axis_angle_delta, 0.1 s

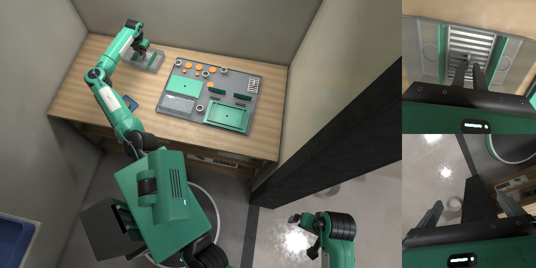R 434 -334 1092, 0 0 -100, -53 85 0, 110. L 325 889 855, 1 0 -100, 60 -80 0, 16. Base. Camera 111 -166 2014, 19 34 -92, 85 -52 -1

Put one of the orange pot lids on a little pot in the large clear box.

right position: 0.0 0.0 0.0; rotation: 1.00 0.01 -0.02 0.1
left position: 2.7 -2.4 2.7; rotation: -0.01 0.02 -1.00 5.3; gripper: 5.2
base: 0.0 0.0 0.0
